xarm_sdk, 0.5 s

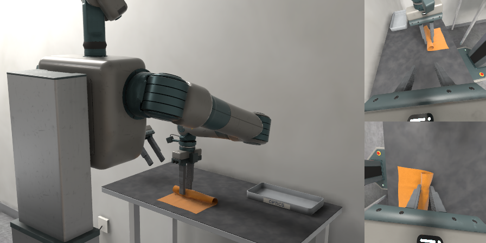R 528 36 26, -8 -1 -100, 99 -8 -8, 29. L 578 232 99, -5 -71 -71, -100 7 0, 60. Base. Camera -788 -948 677, 78 59 -22, 61 -80 0
right.set_servo_cartesian([528.3, 35.9, 25.5, -175.7, 1.0, 85.6])
right.set_gripper_position(191)
left.set_servo_cartesian([577.6, 232.2, 98.8, -179.9, -45.1, -94.3])
left.set_gripper_position(401)
base.move(0.0, 0.0, 0.0)

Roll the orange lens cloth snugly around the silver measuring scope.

right.set_servo_cartesian([516.1, 38.2, 24.2, -205.8, 0.3, 85.7])
right.set_gripper_position(264)
left.set_servo_cartesian([578.1, 232.3, 98.5, -180.1, -45.1, -94.2])
base.move(0.1, 0.1, 0.0)
